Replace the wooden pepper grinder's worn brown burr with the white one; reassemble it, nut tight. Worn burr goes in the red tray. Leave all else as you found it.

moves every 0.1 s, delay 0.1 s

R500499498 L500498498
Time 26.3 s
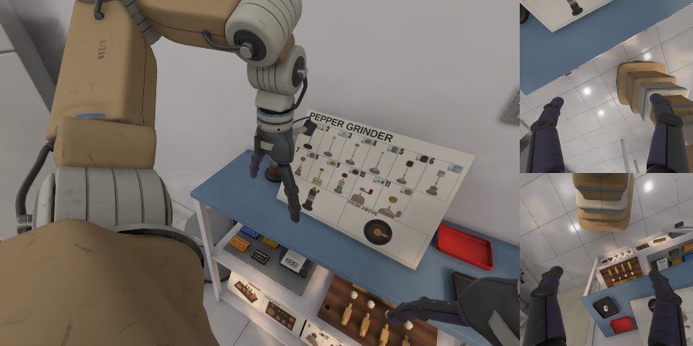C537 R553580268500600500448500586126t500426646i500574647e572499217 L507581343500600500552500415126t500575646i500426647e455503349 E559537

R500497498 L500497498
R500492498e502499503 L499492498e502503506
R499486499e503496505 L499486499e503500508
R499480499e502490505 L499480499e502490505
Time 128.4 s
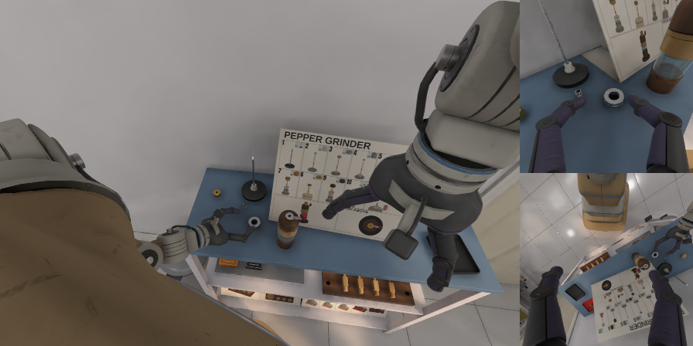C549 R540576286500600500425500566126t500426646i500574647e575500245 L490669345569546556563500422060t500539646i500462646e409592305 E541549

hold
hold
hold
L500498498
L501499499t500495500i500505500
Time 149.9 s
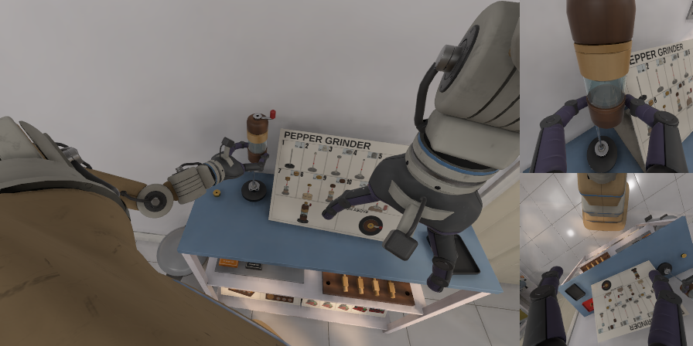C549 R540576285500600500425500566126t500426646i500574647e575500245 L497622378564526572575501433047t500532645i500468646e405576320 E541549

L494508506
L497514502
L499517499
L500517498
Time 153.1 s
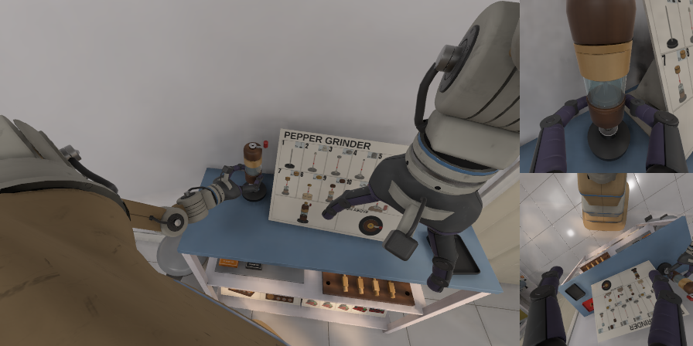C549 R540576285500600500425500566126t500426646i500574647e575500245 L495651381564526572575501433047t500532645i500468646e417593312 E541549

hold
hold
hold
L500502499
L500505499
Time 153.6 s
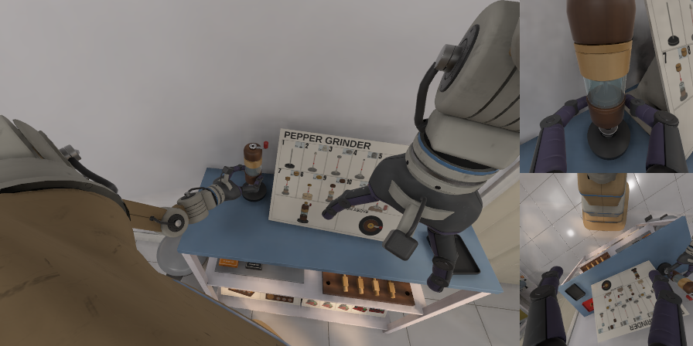C549 R540576285500600500425500566126t500426646i500574647e575500245 L495652381564526572575501433047t500532645i500468646e417593312 E541549

L500506499
L500506499
L500507498
L500507498
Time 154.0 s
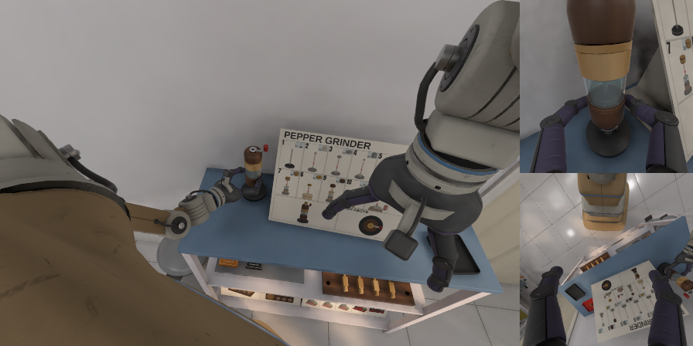C549 R540576285500600500425500566126t500426646i500574647e575500245 L495655381564526572575501433047t500532645i500468646e420595311 E541549

L500507499
L500506499
L500506499
L500506498
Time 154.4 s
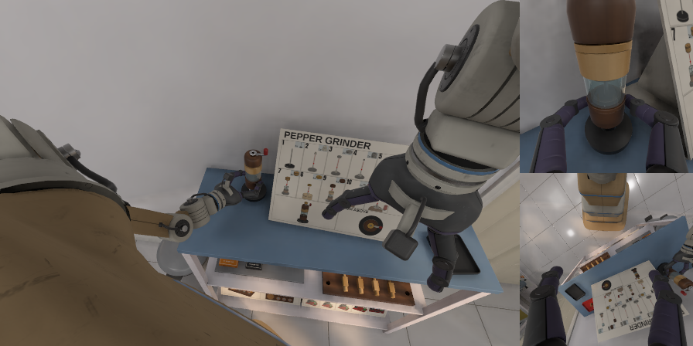C549 R540576285500600500425500566126t500426646i500574647e575500245 L495659381564526572575501433047t500532645i500468646e423597309 E541549

hold
hold
L500498499
hold
hold
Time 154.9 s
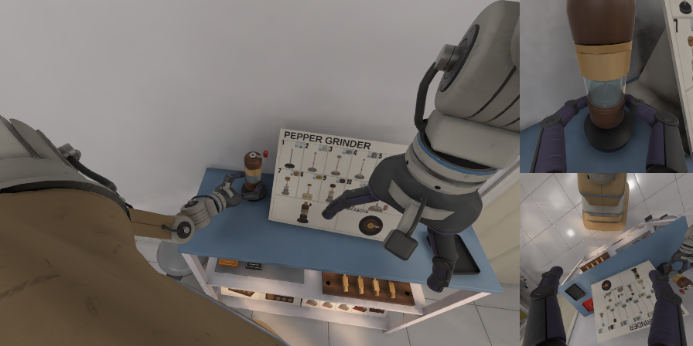C549 R540576285500600500425500566126t500426646i500574647e575500245 L495660381564526572575501433047t500532645i500468646e424598309 E541549

hold
L501498499
hold
L501500499
L501502499
L500503499
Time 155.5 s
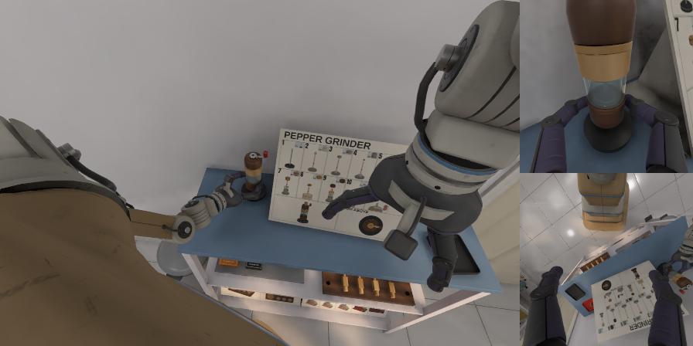C549 R540576285500600500425500566126t500426646i500574647e575500245 L495661381564526572575501433047t500532645i500468646e425598309 E541549

L500503499
L500504499
L500504499
L500503499
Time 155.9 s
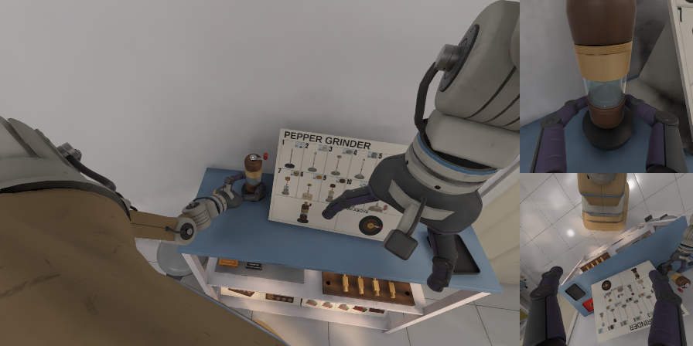C549 R540576286500600500425500566126t500426646i500574647e575500245 L495664381564526572575501433047t500532645i500468646e427600308 E541549

L501502499
L501501499
hold
hold
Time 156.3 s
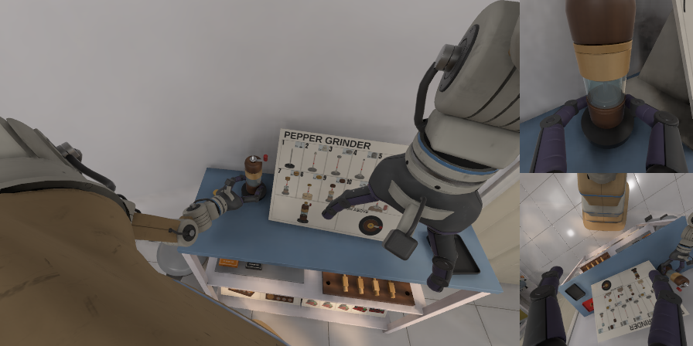C549 R540576286500600500425500566126t500426646i500574647e575500245 L495665381564525572575500433047t500532645i500468646e429601308 E541549

L500498499
hold
hold
hold
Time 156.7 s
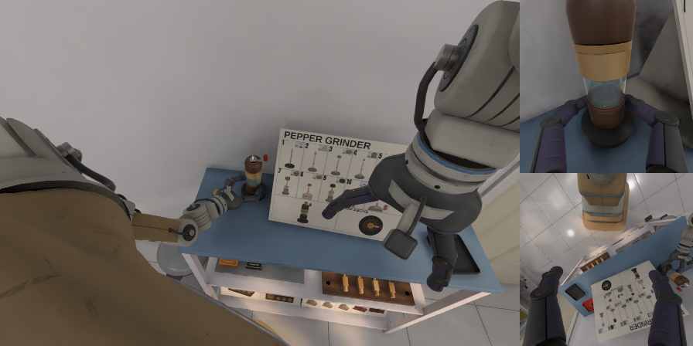C549 R540576286500600500425500566126t500426646i500574647e575500245 L495665381564526572575500433048t500532645i500468646e428600307 E541549

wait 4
Lt500471490i500542482
Lt500485496i500522494
Lt500501500i500500501
Lt500502500i500498500
Lt500504500i500496500
Lt500509500i500491499
Lt500510500i500491500
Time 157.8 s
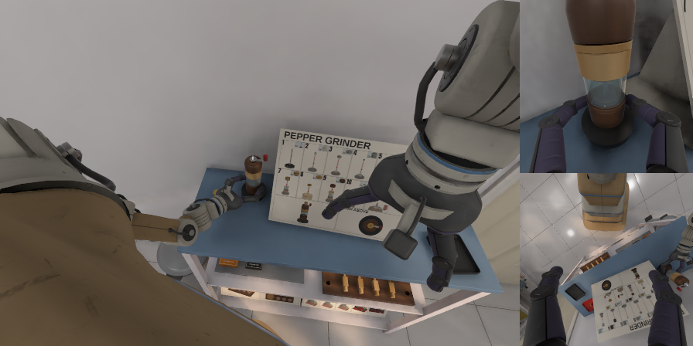C549 R540576286500600500425500566126t500426646i500574647e575500245 L495665381564526572575501433057t500537645i500464646e428600307 E541549

Lt500506500i500494500
Lt500501500
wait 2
L492495494496507504500t500493500i500507500
L484492489491515509500t500498500i500503500
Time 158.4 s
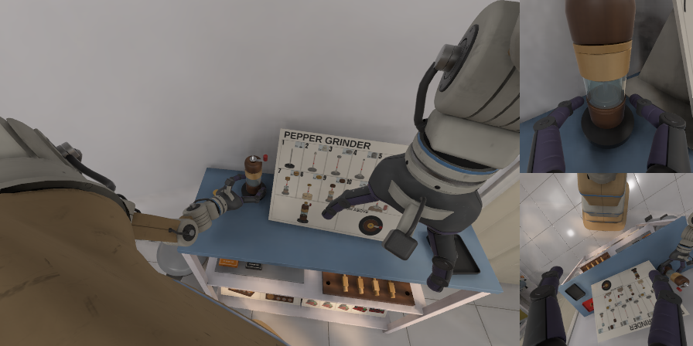C549 R540576285500600500425500566126t500426646i500574647e575500245 L495665381565526572574500433068t500543646i500458646e425599309 E541549

L479491489488523514500t500493500i500511499
L479492492487528518500i500505500
L478492495487531522500i500505500
L475493498489533525500t500495501i500503501
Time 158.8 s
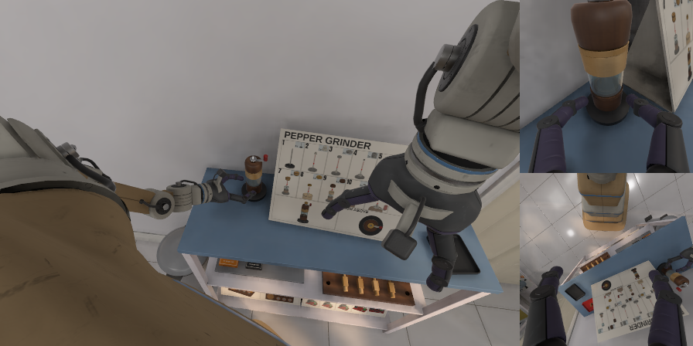C549 R540576286500600500425500566126t500426646i500574647e575500245 L488663377575552541547501412053t500536646i500467646e412578324 E541549

L471494500492537530500t500497500i500505500
L469494502495539533500t500491498i500514497
L469494503499541535500t500497499i500504499
L472496503504543536500t500500501i500497501
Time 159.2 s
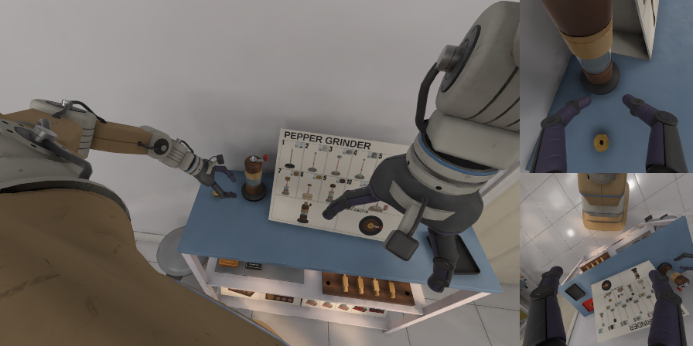C549 R540576285500600500425500566126t500426646i500574647e575500245 L475663377556583500496503400038t500529645i500475645e421565339 E541549

L476498502510544536500i500493502
L480501501514542533500t500502501e539486517
L487503500513532524500e526492510
L493502500509518514500
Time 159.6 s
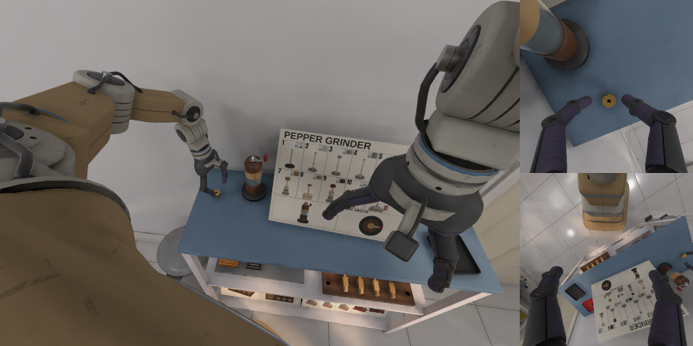C549 R540576285500600500425500566126t500426646i500574647e575500245 L464664377509599495439502421045t500531646i500470647e434559345 E541549

L497502498504508507500
hold
hold
hold
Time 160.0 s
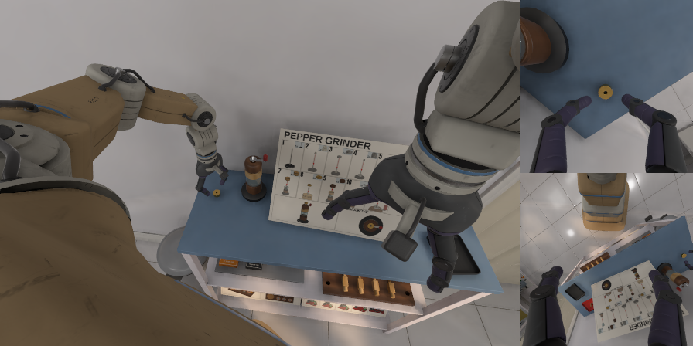C549 R540576285500600500425500566126t500426646i500574647e575500245 L463666378500600500430500428045t500531646i500469647e436559346 E541549

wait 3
L500498498
hold
hold
L500505498t500495500i500505500
L501512498
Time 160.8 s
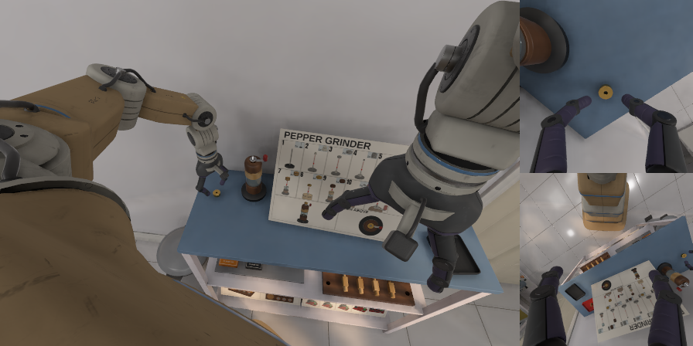C549 R540576285500600500425500566126t500426646i500574647e575500245 L463666378500600500430500428045t500531646i500470647e437560346 E541549

L501515498t500495500i500505500
L500514498t500495500i500505500
L500508498501501500500t500495500i500505500
L500502498t500495500i500505500
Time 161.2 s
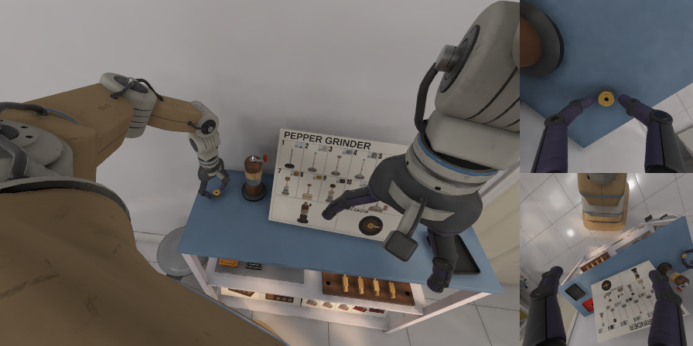C549 R540576285500600500425500566126t500426646i500574647e575500245 L463673378500600500430500428033t500525646i500475647e440564345 E541549

Lt500495500i500505500
Lt500495500i500505500
Lt500495500i500505500
Lt500499500i500501500
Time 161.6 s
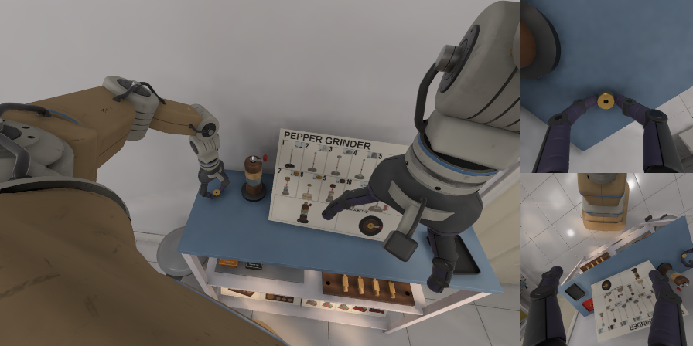C549 R540576285500600500425500566126t500426646i500574647e575500245 L463673378500600500430500429022t500519647i500480647e440564345 E541549

Lt500494498i500509497
Lt500489495i500518493
Lt500484493i500523490
hold
